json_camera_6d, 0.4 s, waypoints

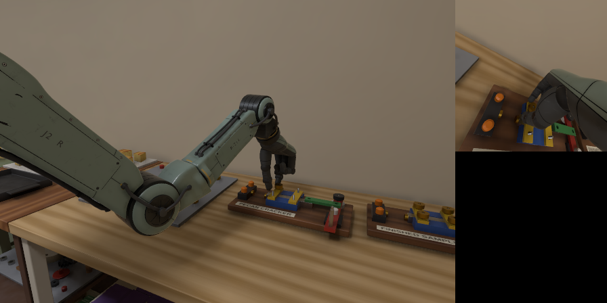R 141 93 830, 0 97 24, 67 -18 72, 15, tips 20 32 149, 21 80 150, 8 52 89, -13 48 79. Base. Camera 362, 0 -97 -24
{"arm": {"position": [0.141, 0.093, 0.830], "rotation": [-0.741, -0.159, 0.652, 0.671, -0.181, 0.719], "gripper": 0.015, "thumb": [0.020, 0.032, 0.149], "index": [0.021, 0.080, 0.150], "middle": [0.008, 0.052, 0.089], "ring": [-0.013, 0.048, 0.079]}, "base": [0.000, 0.000, 0.000]}

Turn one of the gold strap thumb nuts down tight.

{"arm": {"position": [0.170, 0.093, 0.832], "rotation": [-0.741, -0.164, 0.651, 0.671, -0.178, 0.720], "gripper": 0.015, "thumb": [0.020, 0.033, 0.149], "index": [0.020, 0.080, 0.150], "middle": [0.008, 0.052, 0.090], "ring": [-0.013, 0.048, 0.079]}, "base": [0.000, 0.000, 0.000]}
